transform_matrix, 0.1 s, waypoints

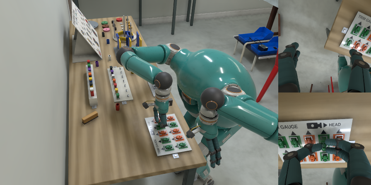R 402 110 831, 1 1 -100, -28 -96 -1, 6, tips 0 -14 130, 12 9 131, -12 9 131. L 388 361 915, -1 0 -100, 0 -100 0, 126, tips 0 75 145, 12 -74 147, -12 -74 147. Base. Camera 875 776 1640, -38 -69 -61, -88 48 0
right matrix: 0.960 -0.281 0.009 0.402 -0.282 -0.960 0.005 0.110 0.007 -0.007 -1.000 0.831; gripper: 0.006; thumb: 0.000 -0.014 0.130; index: 0.012 0.009 0.131; middle: -0.012 0.009 0.131
left matrix: 1.000 0.002 -0.007 0.388 0.002 -1.000 0.003 0.361 -0.007 -0.003 -1.000 0.915; gripper: 0.126; thumb: 0.000 0.075 0.145; index: 0.012 -0.074 0.147; middle: -0.012 -0.074 0.147
base: 0.000 0.000 0.000

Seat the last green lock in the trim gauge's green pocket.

right matrix: 0.960 -0.281 0.008 0.404 -0.281 -0.960 0.005 0.109 0.006 -0.007 -1.000 0.819; gripper: 0.000; thumb: 0.000 -0.006 0.125; index: 0.012 0.004 0.129; middle: -0.012 0.004 0.128
left matrix: 1.000 0.001 0.001 0.389 0.001 -1.000 -0.001 0.361 0.001 0.001 -1.000 0.915
